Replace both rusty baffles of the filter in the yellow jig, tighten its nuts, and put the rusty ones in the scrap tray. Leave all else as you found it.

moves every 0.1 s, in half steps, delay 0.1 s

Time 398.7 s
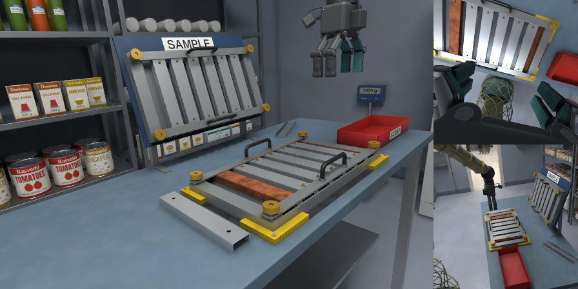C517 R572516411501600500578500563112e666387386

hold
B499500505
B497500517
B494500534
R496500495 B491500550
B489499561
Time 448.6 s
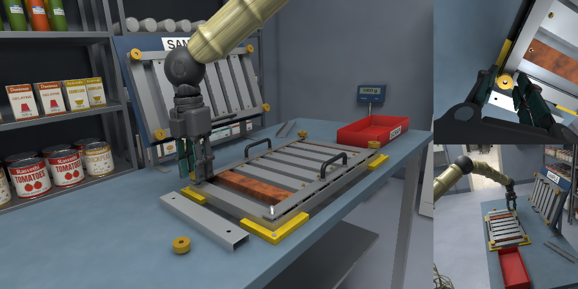C517 R485562396500600500574500432040e587443379

hold
R502500499500496500481
R502500499500488500500
R500500500500450500500
R502500499502408499500e513508545
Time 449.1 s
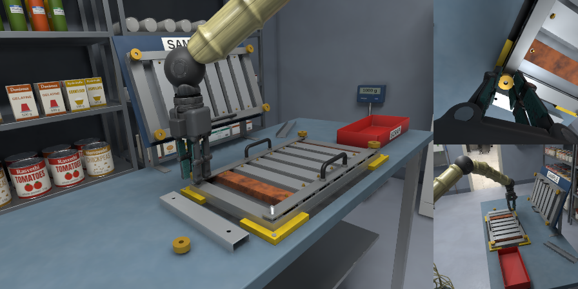C517 R485562396500600500583500445025e588443381

R502500499502386499500
R502500499500380500494
R502500499500378500500
R502500499499378498500e514522557
R502500499499382498500
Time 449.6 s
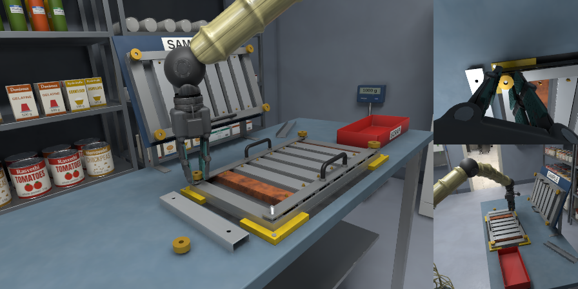C517 R485562396500600501587500549025e591447395

R502500499499384498500
R502500499500384500500e511526546
R502500499500384500500
R502500499499386498500
R502500499502390499500e507530537
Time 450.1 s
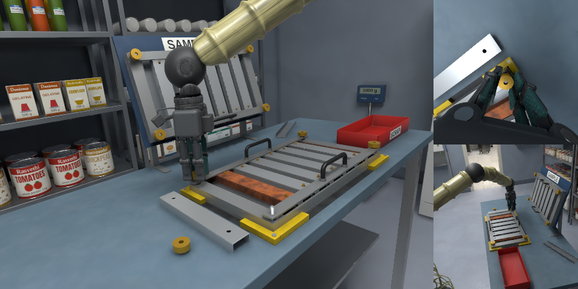C517 R485562397500600500499500600025e594454406

R502500499502390499500
R502500499500390500500
R502500499500390500500e509530533
R502500499500390500500e508540539
R502500499500390500500
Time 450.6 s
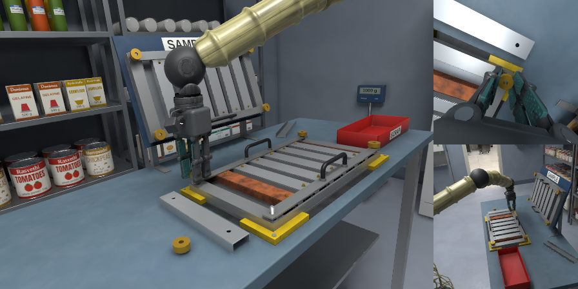C517 R485562397500600500414500551025e596462415

R502500499500390500500e506530525
R502500499502392499500
R502500499502392499500e504528519
R502500499500394500500
R502500499499394498500
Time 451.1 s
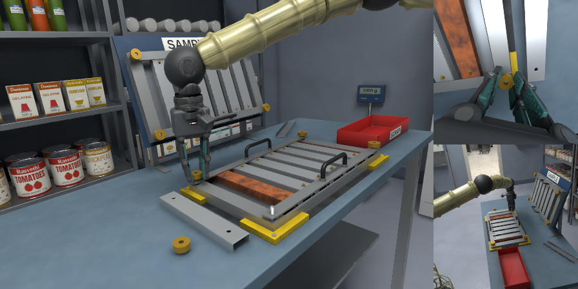C517 R485562397500600500411500455025e598469421

R502500499499396498500e502526513
R502500499502416499500
R502500499500458500500
R502502499500510500515
R502500499499562498500
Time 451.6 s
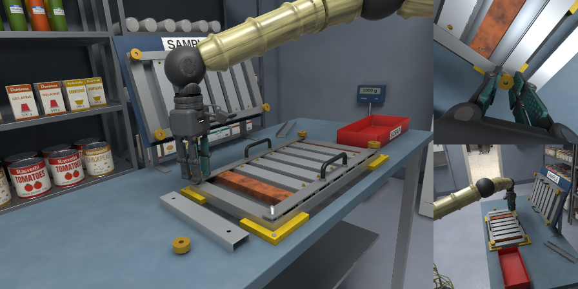C517 R485562397500600500445500416025e598472423

R502500499499594498500
R500498500500604500500
R500500497500606500500
R500498500500608500500e496474481
R500498500500610500500
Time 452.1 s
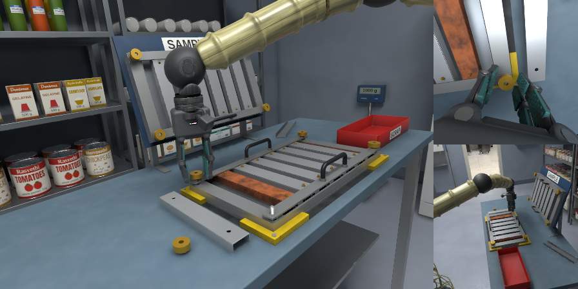C517 R485562397500600500400500494040e597465418

R500500500500608500500
R499498498500610500500e495478479
R500498500500610500500
R500498500500608500500
R502498499500610500500
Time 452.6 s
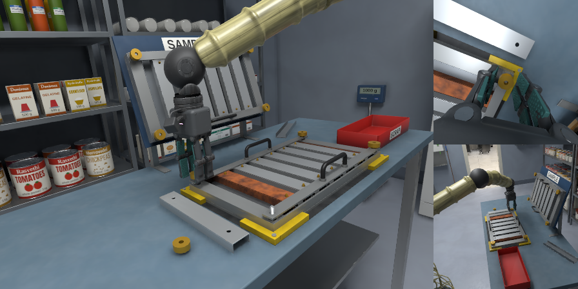C517 R485562397500600500442500582040e595458411

R500500497500614500500e493474470
R500500500500614500500
R501500502500614500500
R499498498500614500500e492474459
R500498497500616500500
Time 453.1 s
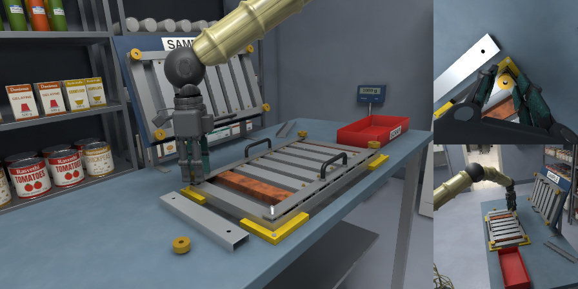C517 R485562396500600500543500590040e593451401

R500500500500616500500e491480460
R500498500500618500500
R500500500500618500500
R499498498501620502500e489480451
R500498500501620502500
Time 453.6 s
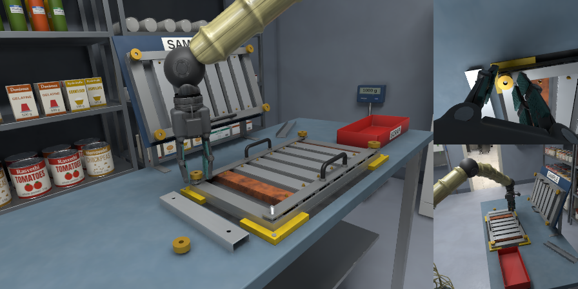C517 R485562396500600500600500502040e590445389

R501500502498620501500
R500498500498612501500
R499498498500572500500
hold
hold
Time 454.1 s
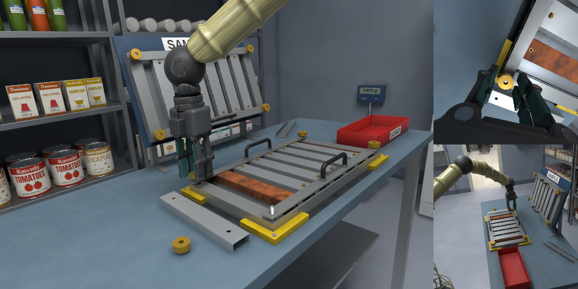C517 R485562396500600500573500432040e587443379

hold
R502500499500498500481
R500498497500488500500
R502498499500448500500e507504527
R502500499502408499500
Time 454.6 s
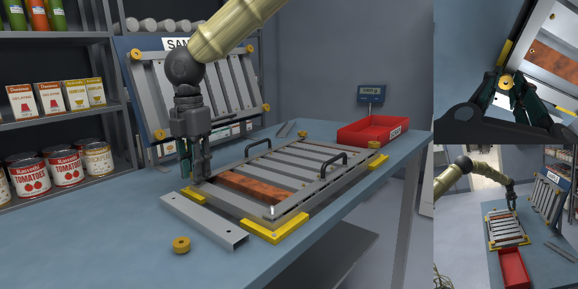C517 R485562397500600500584500445026e588443381

R502500499502386499500e514512557
R502500499500380500494
R502500499499378498500
R502500499499378498500
R502500499499380498500e514524554
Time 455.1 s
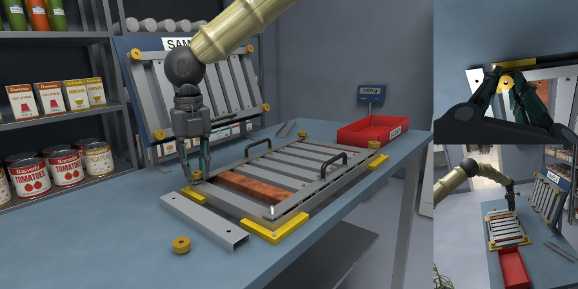C517 R485562397500600501587500549026e591447394

R502500499499384498500
R502500499500384500500
R502500499502384499500e510528545
R502500499502386499500
R502500499499386498500
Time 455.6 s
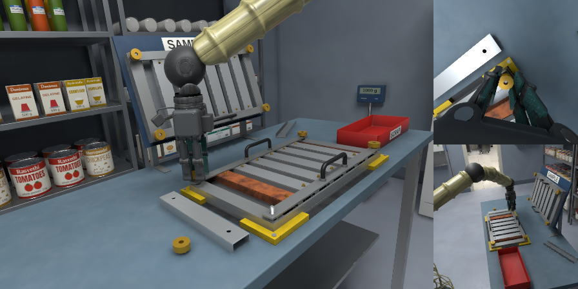C517 R485562397500600501498499600026e594453406

R502500499499386498500
R502500499500388500500e507530534
R502500499500390500500
R502500499500390500500e510538537
R502500499500390500500
